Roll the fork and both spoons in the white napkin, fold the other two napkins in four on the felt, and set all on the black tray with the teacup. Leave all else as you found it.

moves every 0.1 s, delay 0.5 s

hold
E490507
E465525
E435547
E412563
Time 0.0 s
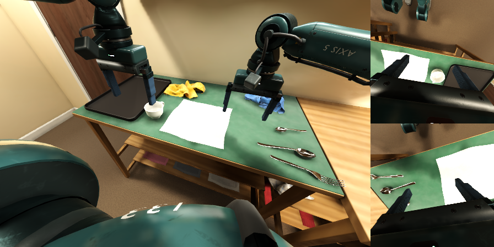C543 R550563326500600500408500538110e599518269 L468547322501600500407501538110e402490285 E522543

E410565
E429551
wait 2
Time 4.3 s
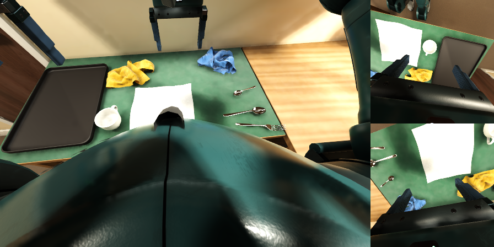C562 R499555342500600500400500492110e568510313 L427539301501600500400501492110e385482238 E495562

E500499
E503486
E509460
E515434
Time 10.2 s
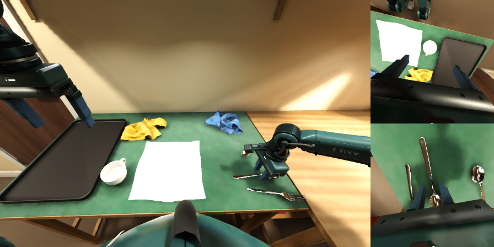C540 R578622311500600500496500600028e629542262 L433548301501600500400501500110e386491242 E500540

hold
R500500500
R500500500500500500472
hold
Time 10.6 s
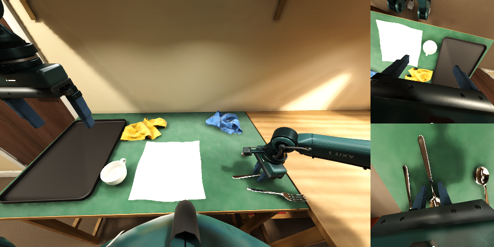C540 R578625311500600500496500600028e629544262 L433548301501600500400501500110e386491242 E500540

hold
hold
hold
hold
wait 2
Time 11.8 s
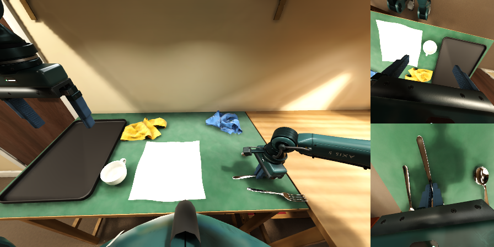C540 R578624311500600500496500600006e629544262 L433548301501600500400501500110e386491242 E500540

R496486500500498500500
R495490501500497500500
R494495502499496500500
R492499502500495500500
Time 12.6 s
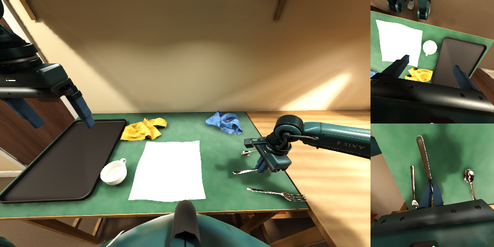C540 R575613312500600500489500599006e629541263 L433548301501600500400501500110e386491242 E500540

R476501505500487500500e487496521
R474500505500486500500
R472499506500485500500
R470500507500484500500
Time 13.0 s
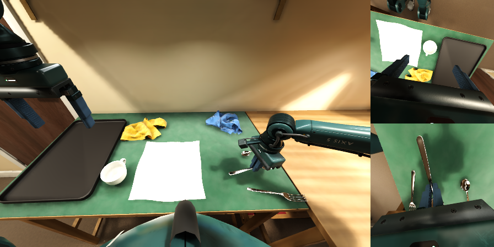C540 R568613313500600500477500597006e626541268 L433548301501600500400501500110e386491242 E500540

R468500507501483501500
R468500507501482501500
R468500507500482500500
R466501507500481500500
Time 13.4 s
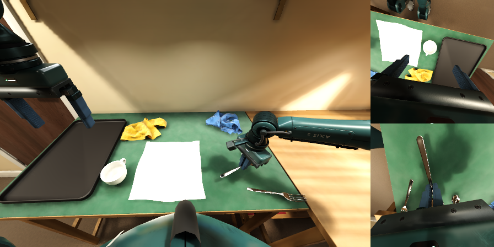C540 R555613316500600500454501589006e619540278 L433548301501600500400501500110e386491242 E500540

R466501507500481500500
R467500507500482501500
R468500507500483501500
R468500507500483500500
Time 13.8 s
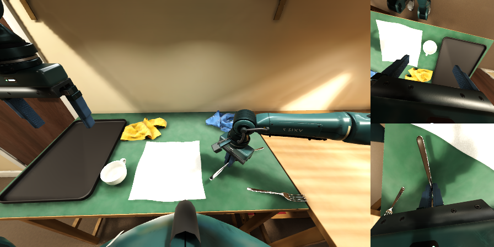C540 R543613319500600500434500575006e609541288 L433548301501600500400501500110e386491242 E500540

R469500507500482500500
R470500507501483500500
R472501506501485500500e473500510
R474501505500486501500e476498508
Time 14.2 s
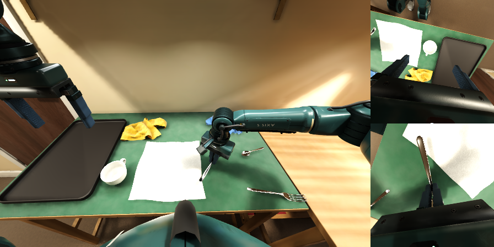C540 R528614322500600500416500554006e597542296 L433548301501600500400501500110e386491242 E500540

R477500505500487501500e479500506
R479500505500488500500
R482501504500490500500
R485501503501492500500
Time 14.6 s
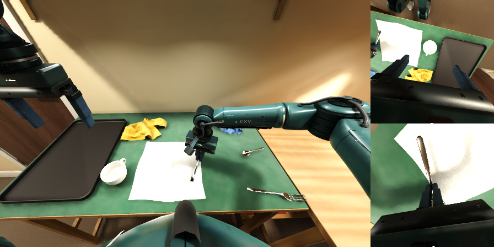C540 R515614325500600500405500531006e584543302 L433548301501600500400501500110e386491242 E500540

R489500503501494500500
R492501502500495500500
R494502501
R496503501500498500500
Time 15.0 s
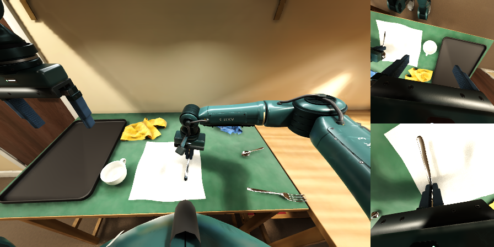C540 R505614327500600500401500512006e575543304 L433548301501600500400501500110e386491242 E500540

R497505501500498500500
R498508500500498500500
R498509500
R498510500500499500500
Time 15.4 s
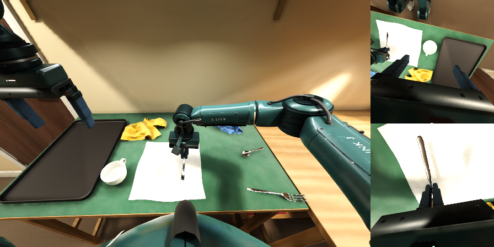C540 R501615328500600500400500505006e571544305 L433548301501600500400501500110e386491242 E500540

R498510501
R498510501500499500500
R498509500
R499507500501499500500
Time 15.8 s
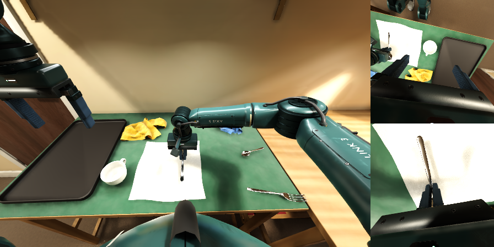C540 R500618328500600500400500503006e569546305 L433548301501600500400501500110e386491242 E500540

R499505500
R499503500
hold
hold
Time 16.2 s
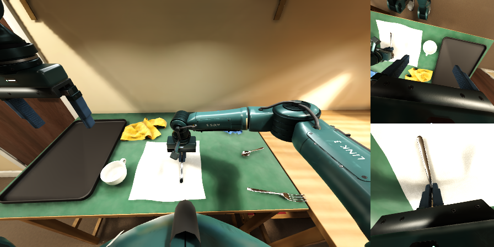C540 R499623328500600500400500501006e568548305 L433548301501600500400501500110e386491242 E500540

R500500500
hold
R500500500499500500522
hold
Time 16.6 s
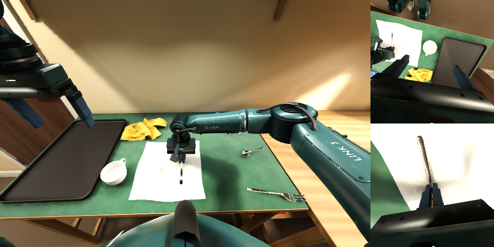C540 R499624328500600500400500501006e567549305 L433548301501600500400501500110e386491242 E500540

hold
hold
hold
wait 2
R500497500
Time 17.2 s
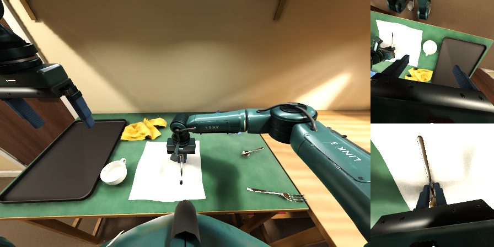C540 R499624328500600500400500501028e567549305 L433548301501600500400501500110e386491242 E500540

R501494500
R501490500
R501487500500501500500
R502485500
R503486499500502500500
R502489499
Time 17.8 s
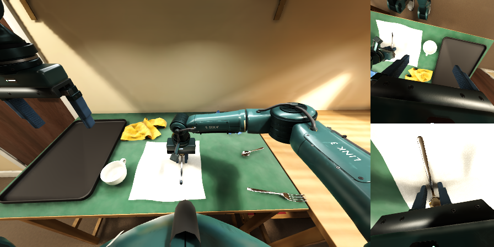C540 R499623328500600500400500501028e567548305 L433548301501600500400501500110e386491242 E500540

R502492499500502500500
R503496499500502500500
R505499498500503500500
R508500497500505500500
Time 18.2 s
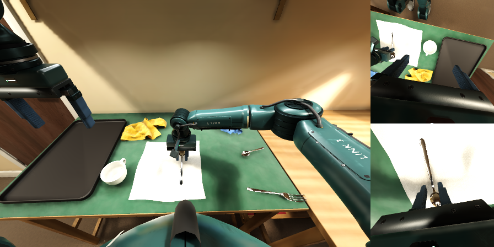C540 R500617328500600500400500502028e569545305 L433548301501600500400501500110e386491242 E500540

R511500496500507500500
R514501495500508500500
R516501494500510500500
R518500493500511500500
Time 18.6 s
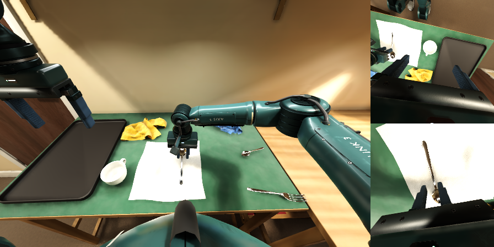C540 R501615328500600500400500505028e571544305 L433548301501600500400501500110e386491242 E500540

R520500492500512500500
R522501491500513500500
R524501490500514500500
R526501490500515499500
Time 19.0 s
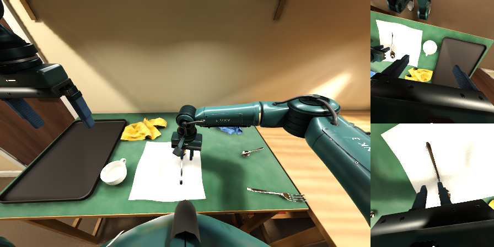C540 R506615326500600500401500516028e577544304 L433548301501600500400501500110e386491242 E500540

R526501490499516499500
R527501489499517500500
R529501488500517500500e527496486
R530501488500517500500
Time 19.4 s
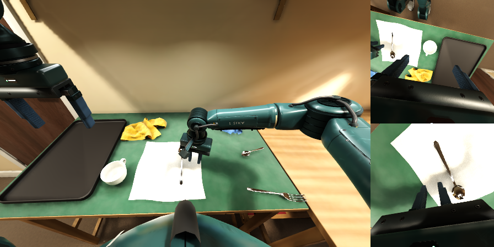C540 R517615321499600500407499538028e587543300 L433548301501600500400501500110e386491242 E500540

R530500488500517500500
R531500488500518500500
R531501488499519500500
R531501488499518499500
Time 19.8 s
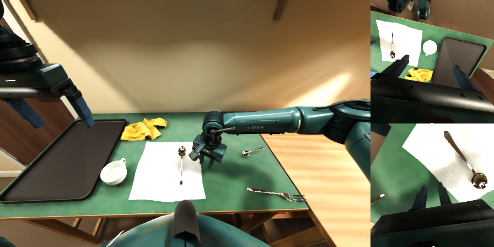C540 R527615317500600500418500557028e599542295 L433548301501600500400501500110e386491242 E500540

R531501488500518499500
R531501488500518500500
R530501488500518500500
R529501488500517499500
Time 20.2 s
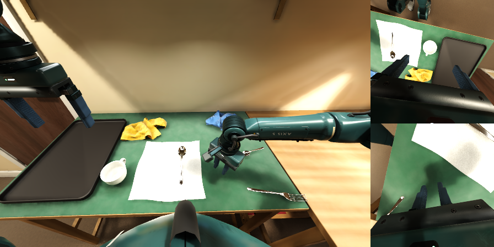C540 R541615312499600500437499577028e611542286 L433548301501600500400501500110e386491242 E500540

R528501488499516499500e518496474
R528501489499516500500
R526501490500516500500
R525501490500515500500
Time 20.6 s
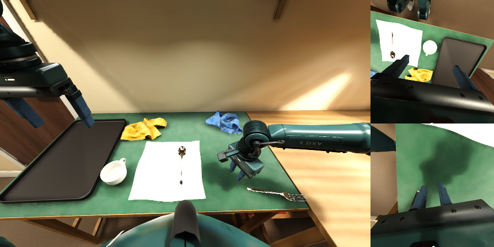C540 R554616306499600500461499592028e622542274 L433548301501600500400501500110e386491242 E500540

R523501491500513500500
R522501492500512499500
R520500493500511499500
R517500494500510500500
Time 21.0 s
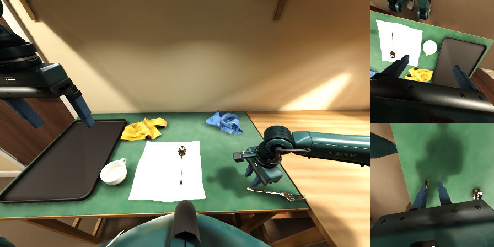C540 R567616301500600500485500599028e630541261 L433548301501600500400501500110e386491242 E500540

R515500494500509500500
R512500495500507500500
R509501496500506500500
R507501497500504500500
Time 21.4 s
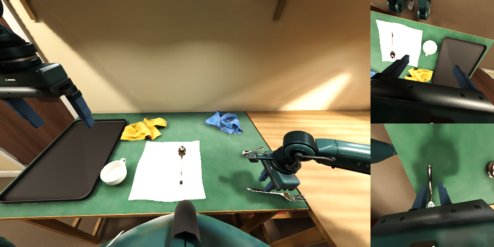C540 R577617297500600500505500600028e634542250 L433548301501600500400501500110e386491242 E500540

R504500499500502500500
R502500500
hold
hold
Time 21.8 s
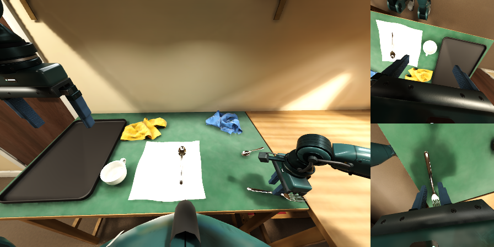C540 R583617295500600500518500598028e636542244 L433548301501600500400501500110e386491242 E500540

hold
R500502500
R500505500
R500509500
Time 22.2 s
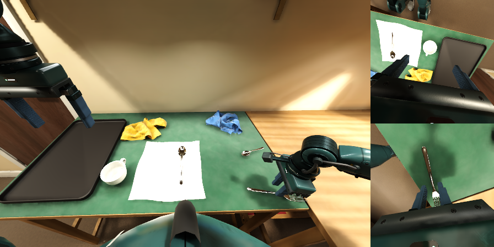C540 R585617294500600500521500598028e636541242 L433548301501600500400501500110e386491242 E500540

R500511500
R500512500
R500512500
R500509500
R499506501
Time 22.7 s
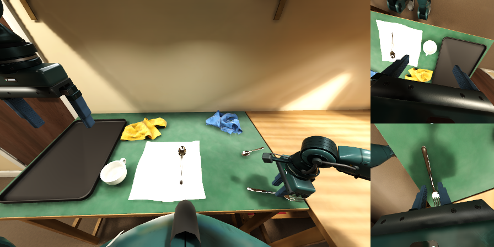C540 R585618294500600500521500598028e636542243 L433548301501600500400501500110e386491242 E500540

R500503501
R500501500
hold
hold
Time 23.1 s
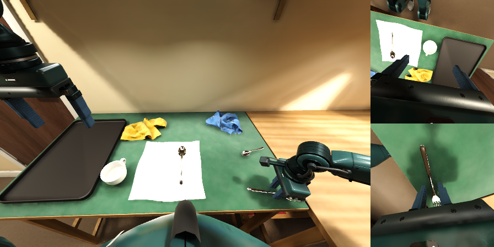C540 R585624294500600500521500598028e635543245 L433548301501600500400501500110e386491242 E500540

R500500500500501500472
hold
hold
hold
hold
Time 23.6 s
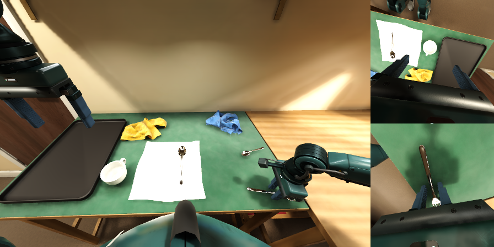C540 R585625294500600500521500598028e635543245 L433548301501600500400501500110e386491242 E500540

hold
hold
hold
R500497500
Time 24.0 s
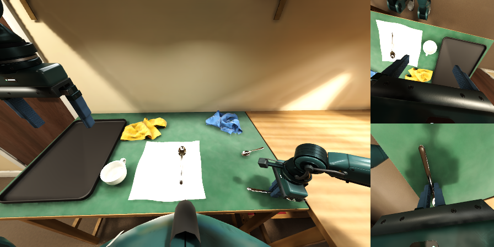C540 R585625294500600500522500598008e635543245 L433548301501600500400501500110e386491242 E500540

R500492501500499500500
R499487501
R497484501500498500500
R496482502
R496482503499498500500
R496486502499497500500
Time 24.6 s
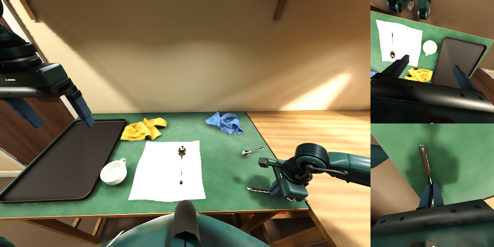C540 R585623294500600500521500598007e635543245 L433548301501600500400501500110e386491242 E500540

R496490502500497500500
R495495503500497500500
R493498504500496500500
R490499505500494500500
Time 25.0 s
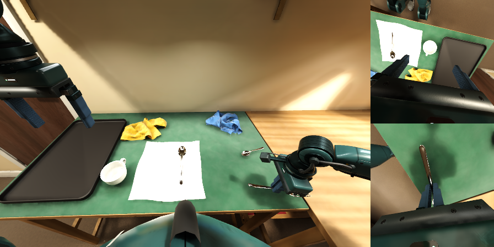C540 R583616295500600500518500598007e635542244 L433548301501600500400501500110e386491242 E500540

R487499505500493500500e496496517
R485499505500491500500
R483499507500490500500
R481500507500489500500
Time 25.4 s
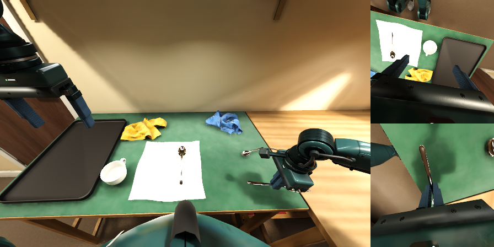C540 R581613296500600500513500599007e635541247 L433548301501600500400501500110e386491242 E500540

R479500508500487500500
R477499509501486500500
R475499509501485500500
R474500510500485500500
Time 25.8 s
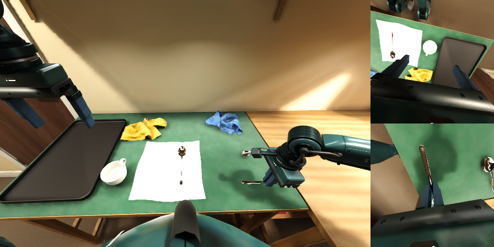C540 R574613299500600500500500600007e632540255 L433548301501600500400501500110e386491242 E500540

R473500510500484500500
R472499510500483501500
R471499510500483501500e479497527
R470500511500482500500
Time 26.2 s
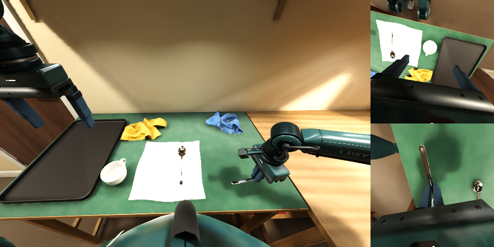C540 R564612303500600500479500598007e627540266 L433548301501600500400501500110e386491242 E500540

R470500511500482500500
R470499511500482501500
R470499511500482501500
R470500511500482500500
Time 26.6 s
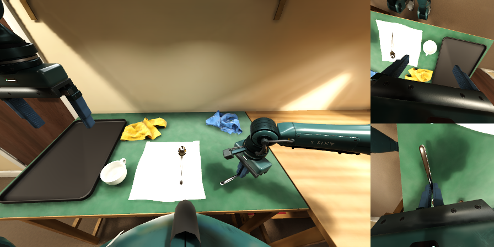C540 R552612307500600500455500589007e619540278 L433548301501600500400501500110e386491242 E500540

R470500510501482500500
R470500510501482500500
R471500510500483500500
R472499510500483500500
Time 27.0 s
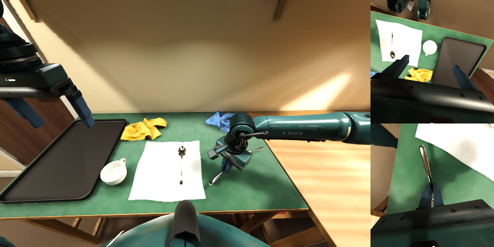C540 R538612313500600500432500573007e608540289 L433548301501600500400501500110e386491242 E500540

R473499510500484501500
R474500509500485501500
R475500509501486500500
R477500508501487500500
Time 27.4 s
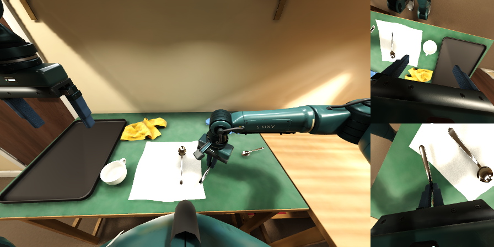C540 R525612317500600500415500552007e595541297 L433548301501600500400501500110e386491242 E500540

R479500507500487500500
R482500507500489501500
R484499506500490501500
R486500505500491500500
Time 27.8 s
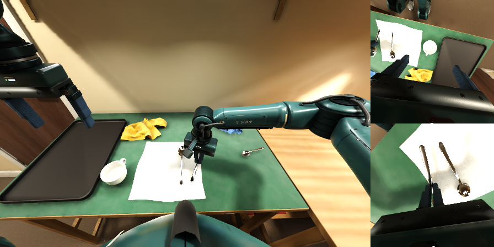C540 R514612321500600500405500530007e584542302 L433548301501600500400501500110e386491242 E500540

R488500504500493500500
R491500503501495500500
R494500502501497500500
R496502501500498500500
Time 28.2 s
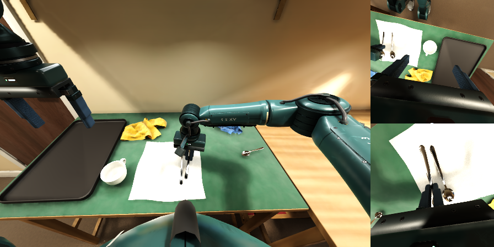C540 R505612324500600500401500513007e576543304 L433548301501600500400501500110e386491242 E500540

R497504501500498500500
R498507501
R498509501500499500500
R498511500500499500500
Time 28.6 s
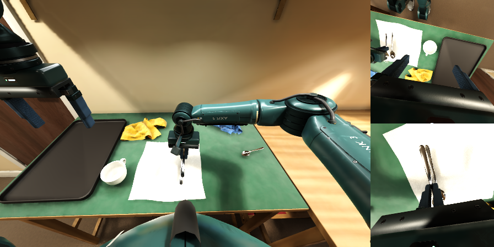C540 R501612326500600500400500505007e572543305 L433548301501600500400501500110e386491242 E500540

R498512500500499500500
R499511500500499500500
R499510500e497503500
R499508500e498501500
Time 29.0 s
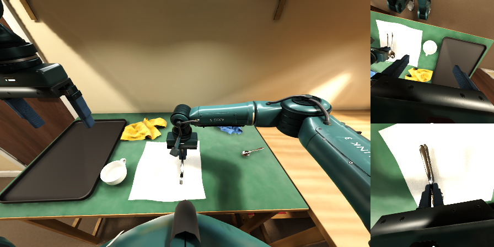C540 R500615326500600500400500502007e570545305 L433548301501600500400501500110e386491242 E500540

R499505500
R500502500
hold
hold
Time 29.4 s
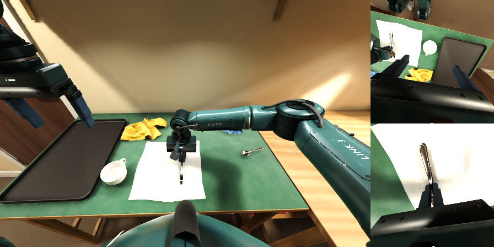C540 R499620326500600500400500501007e569547305 L433548301501600500400501500110e386491242 E500540

R500500500
R500500500500500500521
hold
hold
hold
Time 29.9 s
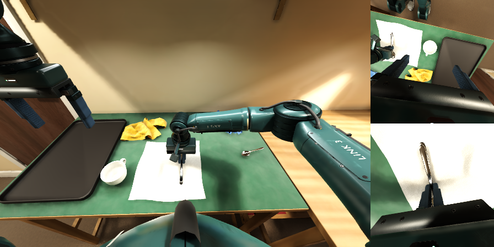C540 R499621326500600500400500501007e568547305 L433548301501600500400501500110e386491242 E500540

hold
hold
hold
hold
hold
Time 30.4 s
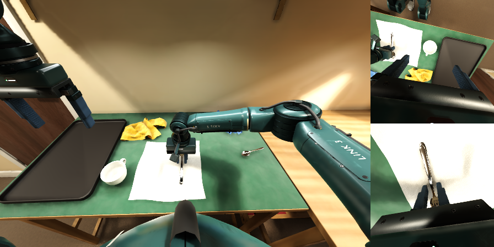C540 R499621326500600500400500501028e568548305 L433548301501600500400501500110e386491242 E500540

hold
R500499500
R500495500
R501489500
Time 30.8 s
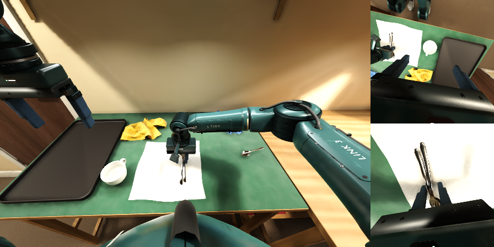C540 R499621326500600500400500501028e568547305 L433548301501600500400501500110e386491242 E500540

R502483501500501500500
R502480501
R502482501500502500500
R503486501500503500500
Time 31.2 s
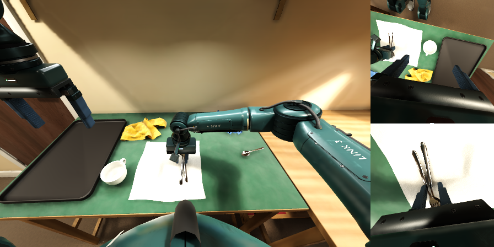C540 R499620326500600500400500501028e569547305 L433548301501600500400501500110e386491242 E500540

R506493501500503500500
R510499501500504500500
R515501503500507500500
R521502504500509500500
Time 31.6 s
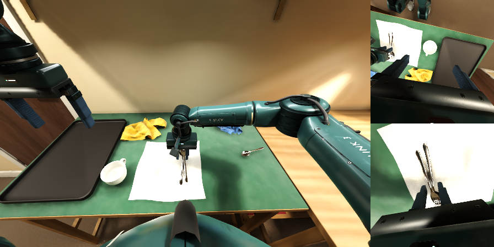C540 R500613327500600500400500503028e570543305 L433548301501600500400501500110e386491242 E500540

R527502505500511500500
R531502506500513500500
R535503506500514500500
R539503507500515499500
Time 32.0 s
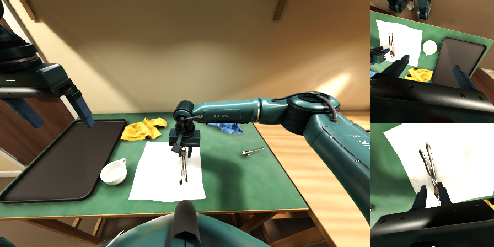C540 R505611328500600500401500512028e575542304 L433548301501600500400501500110e386491242 E500540

R542503507499516499500
R544503508499517500500
R545504508500518500500
R546504508500518500500e530497482
